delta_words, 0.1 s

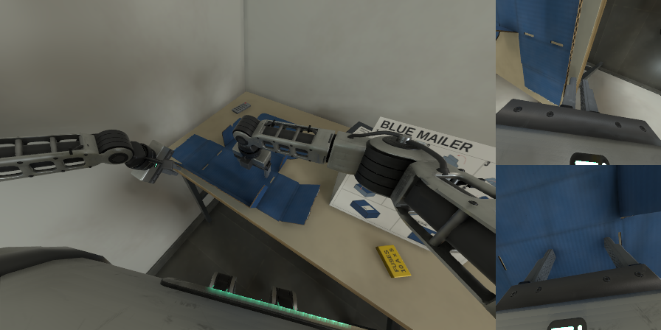R 23 476 364, 11 98 18, 85 0 -53, 93. L -247 450 336, 23 90 37, -48 43 -76, 10. Base. Head 12 52. Camera 1293, 0 78 62, 100 0 0

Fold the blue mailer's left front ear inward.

R down 14 near 1 tipaway 0 L right 8 up 4 away 16 tipaway 0 open 8 B500500500 E500499
